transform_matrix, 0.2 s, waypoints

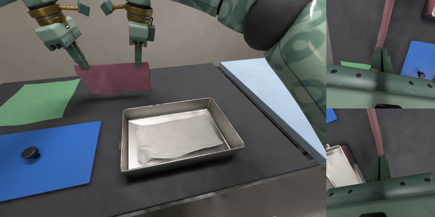R 632 -9 148, 2 17 -99, 100 -8 0, 2. L 647 167 148, -1 -16 -99, -100 8 0, 2. Base. Camera 228 -14 344, 66 -14 -74, -20 -98 0
right matrix: 0.083 0.996 0.018 0.632 0.982 -0.084 0.171 -0.009 0.172 0.003 -0.985 0.148; gripper: 0.002
left matrix: -0.084 -0.996 -0.012 0.647 -0.983 0.085 -0.161 0.167 0.162 -0.001 -0.987 0.148; gripper: 0.002
base: 0.000 0.000 0.000

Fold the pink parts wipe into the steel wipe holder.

right matrix: 0.083 0.996 0.018 0.632 0.981 -0.085 0.176 -0.012 0.177 0.003 -0.984 0.148; gripper: 0.001
left matrix: -0.085 -0.996 -0.012 0.647 -0.984 0.085 -0.156 0.165 0.157 -0.002 -0.988 0.148; gripper: 0.000
base: -0.008 -0.037 0.000
